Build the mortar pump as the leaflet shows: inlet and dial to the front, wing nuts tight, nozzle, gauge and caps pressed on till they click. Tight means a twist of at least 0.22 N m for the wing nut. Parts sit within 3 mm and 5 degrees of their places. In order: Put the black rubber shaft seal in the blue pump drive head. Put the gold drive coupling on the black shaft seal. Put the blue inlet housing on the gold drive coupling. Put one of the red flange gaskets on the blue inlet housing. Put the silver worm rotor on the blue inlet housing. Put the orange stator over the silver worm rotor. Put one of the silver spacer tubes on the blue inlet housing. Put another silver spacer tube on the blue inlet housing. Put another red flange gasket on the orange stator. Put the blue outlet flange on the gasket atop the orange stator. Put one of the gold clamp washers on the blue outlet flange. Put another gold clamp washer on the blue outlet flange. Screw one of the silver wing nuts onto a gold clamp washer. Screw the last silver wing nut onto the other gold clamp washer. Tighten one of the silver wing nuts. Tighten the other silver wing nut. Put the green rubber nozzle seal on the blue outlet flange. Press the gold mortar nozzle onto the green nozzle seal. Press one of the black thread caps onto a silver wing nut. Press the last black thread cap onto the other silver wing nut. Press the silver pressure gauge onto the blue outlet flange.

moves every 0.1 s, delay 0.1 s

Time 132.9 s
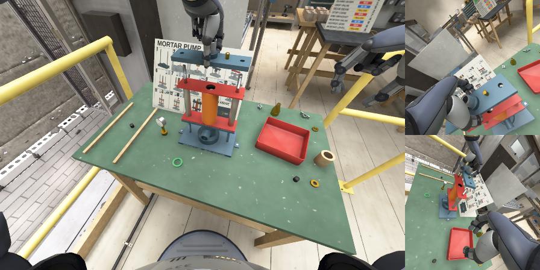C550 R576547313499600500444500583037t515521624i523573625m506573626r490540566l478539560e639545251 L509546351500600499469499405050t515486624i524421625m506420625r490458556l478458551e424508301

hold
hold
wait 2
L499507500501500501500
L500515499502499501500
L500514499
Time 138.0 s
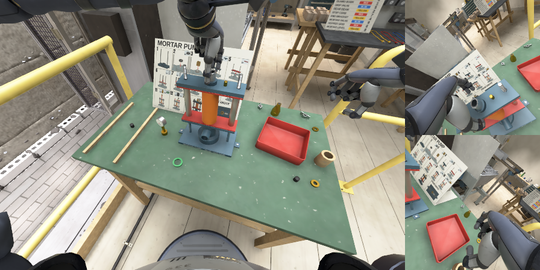C550 R595572331490600500493500600025t517519607i516575608m506544574r490540566l478539560e641553243 L509556351499600500470500405069t516496625i524411626m507411625r490459559l478459553e424511303

R531541529502525504500t500505499i501495499m500500498r500500498l501500498 L471487503500509500500t499499500r500500504l500500503
R530541529502525504500t500500499i500498500m501500500r500500501l501500500 L456494505500515500500r500500502l500500503
R530541530502525504500t500504499i501495499m500500499r500500499l500500499 L445495507500519500500r500500502l500500502e451522488
R531541530502526504500t500499501i499502501m500500501r500500501l500500501 L440495508499520499500r500500502e452524485
R531541529503526504500t500499501 L440496507499520500500l501501501e458526485
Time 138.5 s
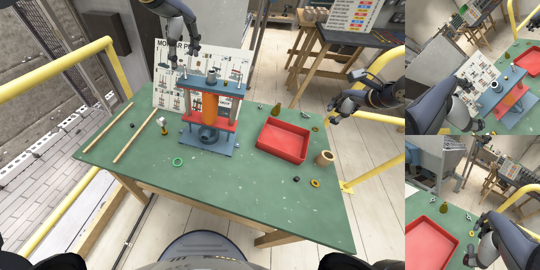C550 R614597349483598508544500590018t516523605i517569607m506544573r490540565l479539559e641555246 L488547353499600501446500416070t515496625i524411625m507411625r490460565l478460558e407516298

R530539527503524503500 L441498507500521500500l501501501e465526485
R526537524503521502500i500501500e495501524 L441499507500521500500e471524486
R518529518502515501500 L440500507500521500500e478521489
R511518511502510501500 L440500507500521501500e484517491
R505510505 L444500506500520501500e490513495
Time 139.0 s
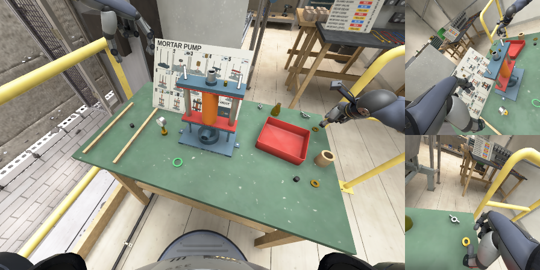C550 R627616362482597518573500568022t516522607i517572608m506544574r490540566l479539560e639555257 L455547357500600500418500443070t515496625i524411625m507411625r490460566l479461559e389529290

L450500506500518500500e496508500
L461500505500514500500
R500500500 L475500503500509501500
L488500501
L497500500499501501500
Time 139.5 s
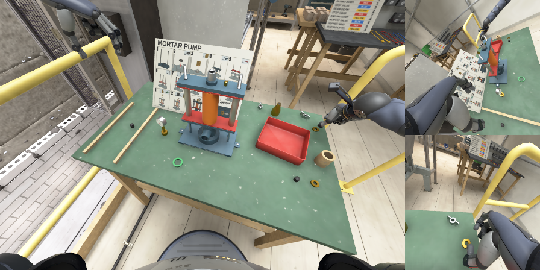C550 R628617363483597520575500566022t516522607i517572608m506544574r490540566l479539560e638556259 L433547360500600500406500466070t515496625i524411625m507411625r490460566l479461559e386534289

hold
L501500500500500500500
R499501500
R499510500
R498519500
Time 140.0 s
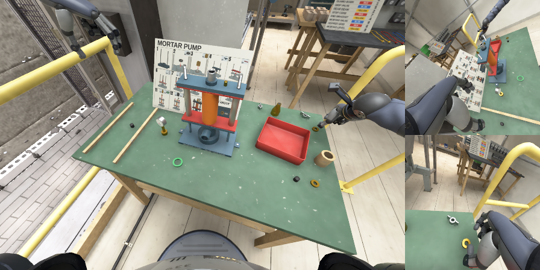C550 R628618363483596520575500566022t516522607i517572608m506544574r490540566l479539560e638556259 L433547360500600500406500466070t515496625i524411625m507411625r490460566l479461559e386534289

R499523500
R500522500
R500517500
R499512499
R499506499
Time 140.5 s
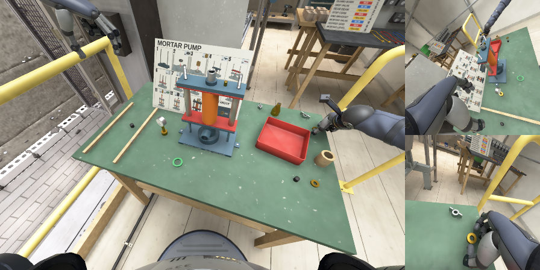C550 R627628363483597520575500566022t516522607i517572608m506544574r490540566l479539560e637558261 L433547360500600500406500466070t515496625i524411625m507411625r490460566l479461559e386534289

R500501500
hold
R500500500
Rt501504500i501496500
Rt501505500i501495500
Ri501495500
Ri500495500
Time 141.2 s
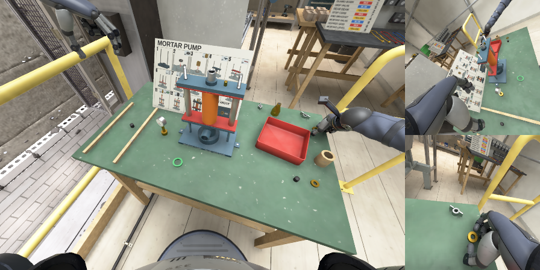C550 R627630362483597520575500566017t517524607i517569608m506544574r490540566l479539560e637559262 L433547360500600500406500466070t515496625i524411625m507411625r490460566l479461559e386534289

Rt500501500i500495500
Rt500502500i500495500
Rt500503500i500495500
Rt500500499i500499499
Rt500502498i501497497m500500498r500500498l500500498
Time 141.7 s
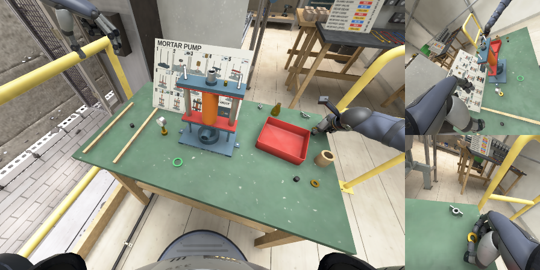C550 R627630363483596520575500566012t517527607i518563609m506544574r490540566l479539560e637559262 L433547360500600500406500466070t515496625i524411625m507411625r490460566l479461559e386534289

Rt500503498i501496497m500500497r500500497
Rt500504499m500500497r500500497l501500497
Rm500500497r500500497
Rm500500497r500500497l501501497
Rm500500497r500500497
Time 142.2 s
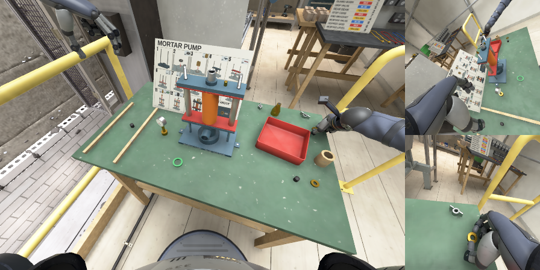C550 R627630363483597520575500566011t518528606i518564608m506544570r490540562l479539557e637559262 L433547360500600500406500466070t515496625i524411625m507411625r490460566l479461559e386534289

hold
R500500500m500500497r500501498l500501498
R500496500
R500491501
R498485500500499500500m500501499r500501499l500501499
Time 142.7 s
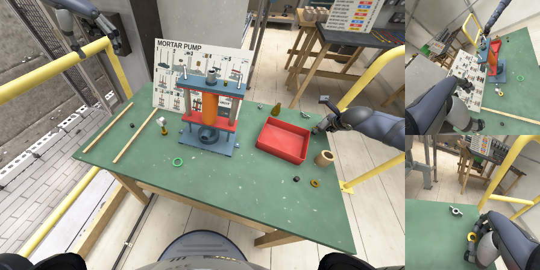C550 R627629362483597520575500566011t518528607i518564608m506544565r490541559l479541553e637559261 L433547360500600500406500466070t515496625i524411625m507411625r490460566l479461559e386534289

R493481499500496500500
R482477497500491500500
R471474495500487500500
R463471493500483500500
R459468493499481500500
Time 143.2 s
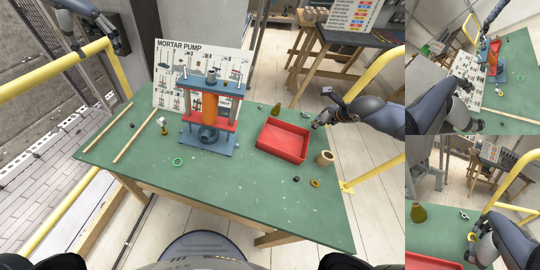C550 R617617361480597517563500577011t518528607i518564608m506545565r490542558l478542552e638557258 L433547360500600500406500466070t515496625i524411625m507411625r490460566l479461559e386534289

R457467493499480500500
R455466493500479500500e499491502 Le500499500
R455466492500479500500e499490503
R455466492500479501500e497491508
R455467492499479501500
